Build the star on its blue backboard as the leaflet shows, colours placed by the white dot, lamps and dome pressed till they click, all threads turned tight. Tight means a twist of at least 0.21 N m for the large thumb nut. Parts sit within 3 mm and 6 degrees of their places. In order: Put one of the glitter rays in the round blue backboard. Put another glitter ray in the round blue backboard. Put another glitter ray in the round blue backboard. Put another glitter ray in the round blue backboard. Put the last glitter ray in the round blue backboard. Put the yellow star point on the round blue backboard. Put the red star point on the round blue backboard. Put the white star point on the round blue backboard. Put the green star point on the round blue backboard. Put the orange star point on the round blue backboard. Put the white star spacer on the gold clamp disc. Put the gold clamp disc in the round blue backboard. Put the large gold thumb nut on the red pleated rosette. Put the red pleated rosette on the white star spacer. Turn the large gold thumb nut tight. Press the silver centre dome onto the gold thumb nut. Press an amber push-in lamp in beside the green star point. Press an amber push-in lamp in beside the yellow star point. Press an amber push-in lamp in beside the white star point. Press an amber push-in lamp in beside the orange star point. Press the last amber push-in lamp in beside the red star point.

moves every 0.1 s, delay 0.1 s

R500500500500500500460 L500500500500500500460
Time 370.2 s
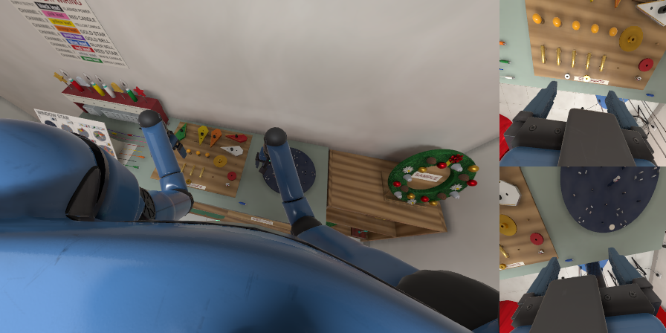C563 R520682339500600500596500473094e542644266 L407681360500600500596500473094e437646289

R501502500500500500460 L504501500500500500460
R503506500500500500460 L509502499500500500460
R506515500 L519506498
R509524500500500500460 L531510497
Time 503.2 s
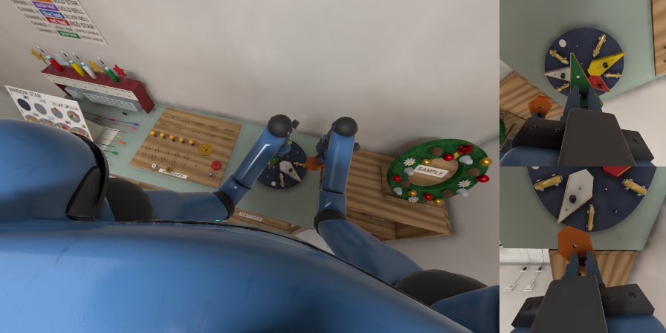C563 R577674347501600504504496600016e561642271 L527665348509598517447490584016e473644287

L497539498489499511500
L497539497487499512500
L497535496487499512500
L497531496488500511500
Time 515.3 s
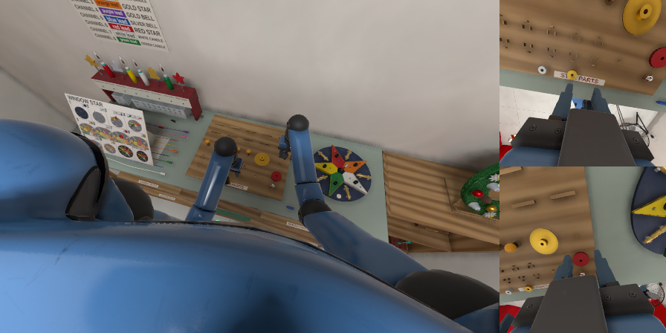C563 R542684356500600500596500473042e549639277 L478684334501600504596500473038e449651261

B497540501
B497535501
B498530500
B498524500
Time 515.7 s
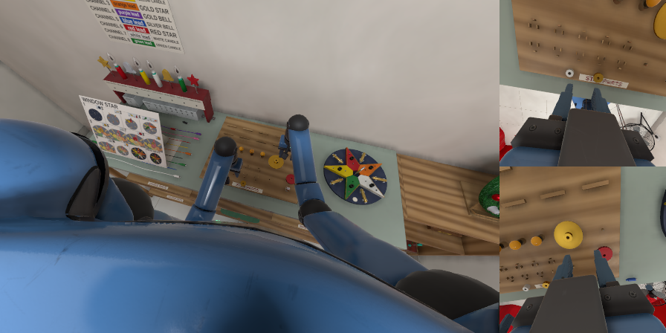C563 R542684356500600500596500473042e549639277 L479684334501600504596500473038e450651261

B499518500
B499511500
B500505500
hold
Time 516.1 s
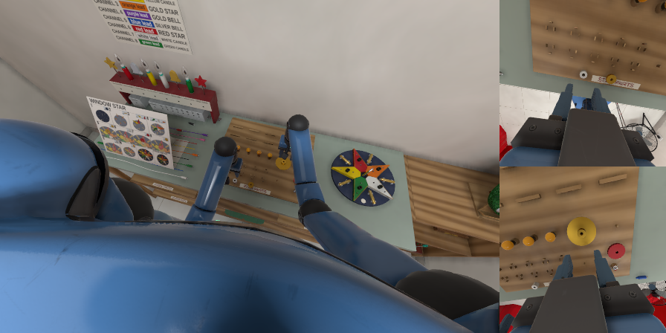C563 R542684356500600500596500473042e550639277 L479684334502600504596500473038e450651261

hold
hold
hold
hold
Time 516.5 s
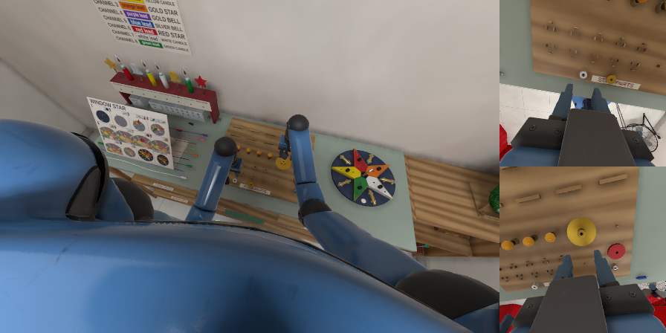C563 R541684356500600500596500473042e548639277 L478684334501600504596500473038e449651261

R500504502 L500504500
R502509504 L501510500499500500500
R505518507 L501519500
R505525510 L501527500498500501500
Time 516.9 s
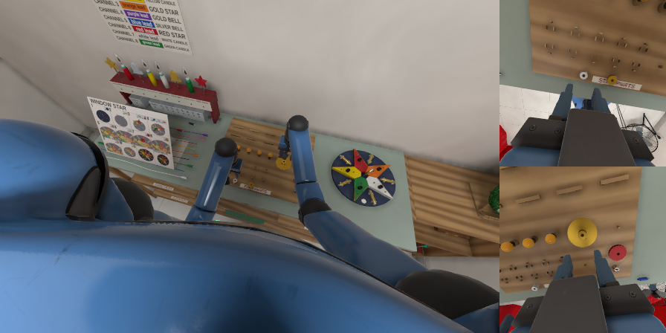C563 R542686357500600500596500473042e549638278 L479686334501600504596500473038e449651261

R504528509 L501531500498501501500
R503526507 L501529500498501500500
R502520504 L501521500
R500513501 L501512500499500500500
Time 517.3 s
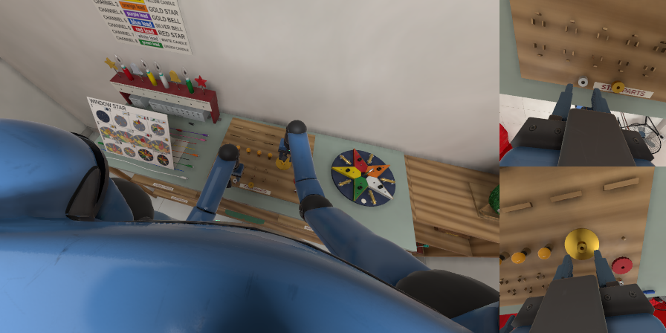C563 R544698361500600500596500473042e549637281 L479699334500600500596500472038e449651260

R500506500 L501505499
hold
L500500500
hold
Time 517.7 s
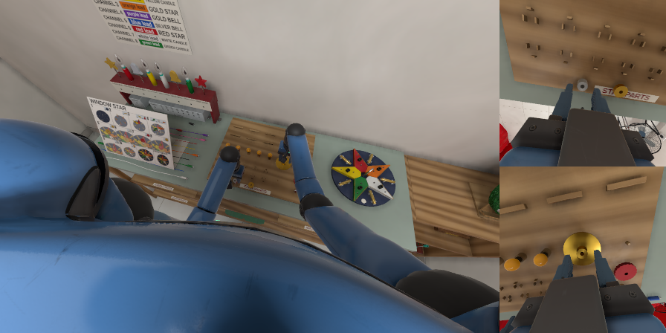C563 R544701361500600500596500473042e549636282 L479702334500600500596500472038e449651260

hold
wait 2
R499503500 L500503500
R499507500 L500507501501500500500
R499512500 L500512501
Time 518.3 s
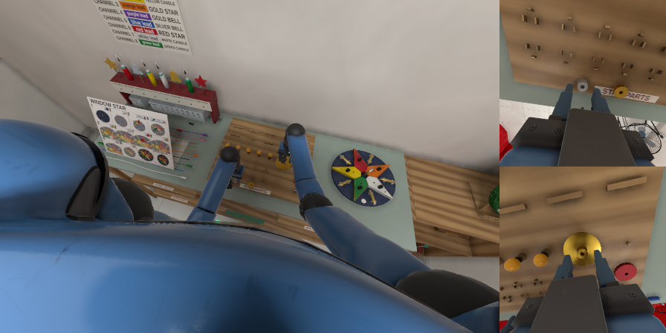C563 R544702361500600500596500473042e549636282 L479703334500600500596500472038e449651260

R499515500 L500515501
R499513500 L500512500
R500508500 L500508500
R500504500
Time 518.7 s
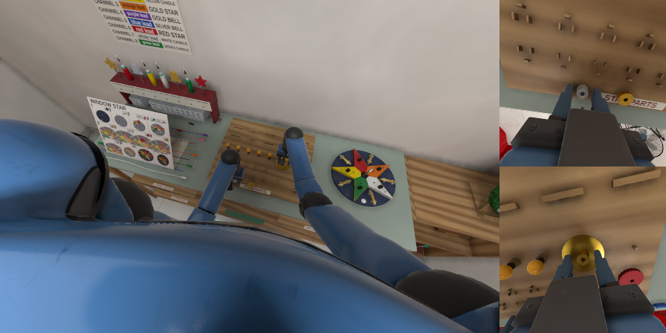C563 R543708361500600500596500473042e549636282 L479708334500600500596500473038e449651260

L500501500
hold
R500500499499500499460 L500500500500500501462
R500500499499500499460
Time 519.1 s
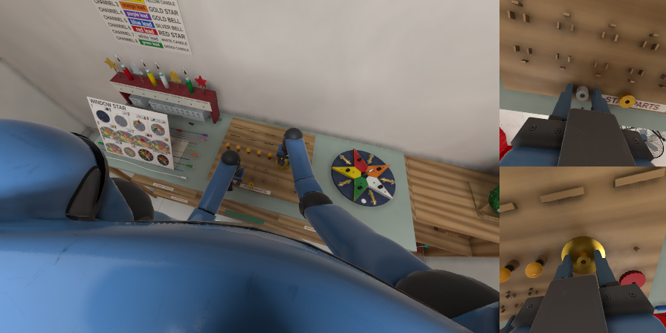C563 R543709361500600500596500473042e549635283 L479709334500600500596500473038e449651260

R500499500500500500460 L500499500500500500500
hold
R500500500500500500466
hold
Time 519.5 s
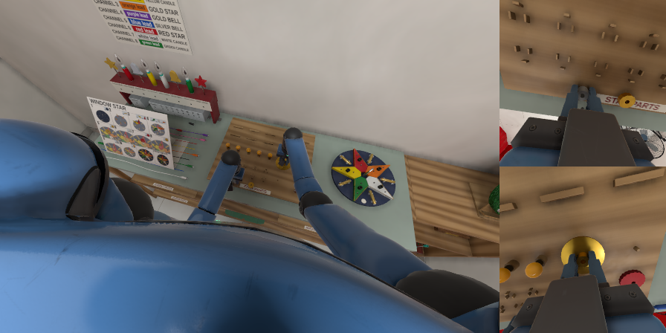C563 R543709361500600500596499473023e549635283 L479709334500600500596500473020e449651260

hold
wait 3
R501495499 L500494500
R501488499 L500486500
R500478500 L500477500
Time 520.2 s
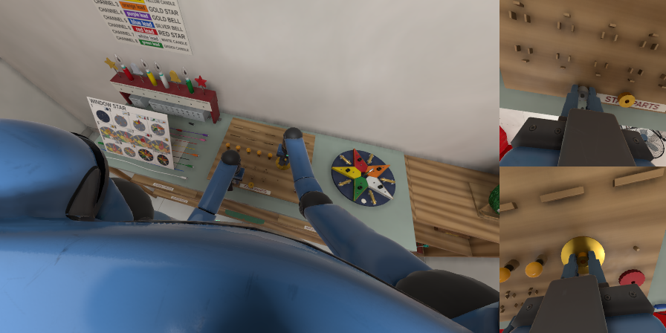C563 R544708361501600500596499473023e549635283 L479708334500600500596500473020e449651260

R500471499 L501471500
R500471494 L508473504
R500475486 L517478509
R500481476 L530483516
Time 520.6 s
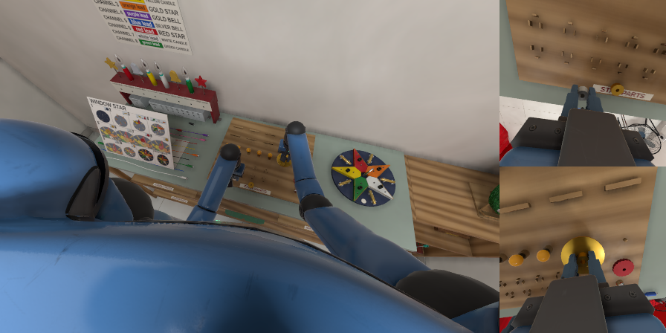C563 R544697360501600500596499473023e549637280 L481697335500600501596500472020e450651262

R500486470500500501500 L540488521
R500491474 L542492522
R501495483 L538494519
R500498492 L527495514
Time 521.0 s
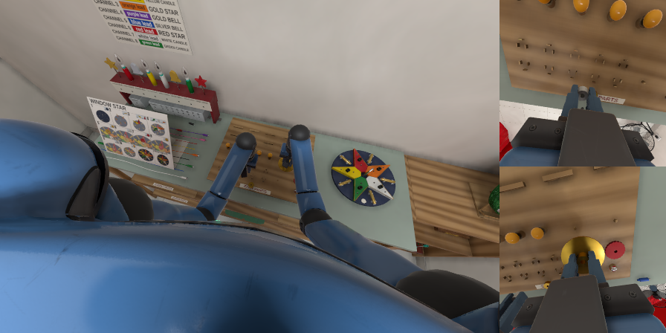C563 R543690349500600501596500473023e550643270 L496692343499600500596501473020e458650276

L516497509500500499500
L507499504
hold
hold
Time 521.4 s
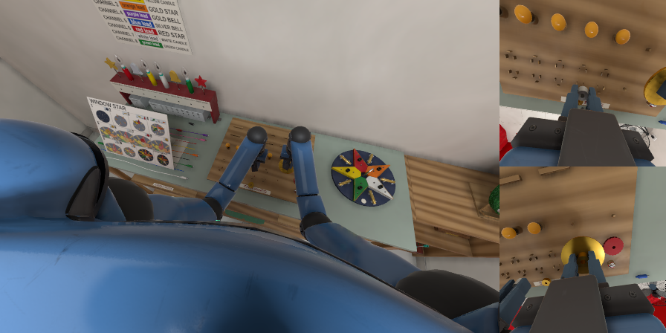C563 R543690347500600500596500473023e550643268 L505690348500600500596500473020e462648282

hold
L500499500
R500495500e500495500 L500494500e500495500
R500487500e500487500 L500487500e500487500
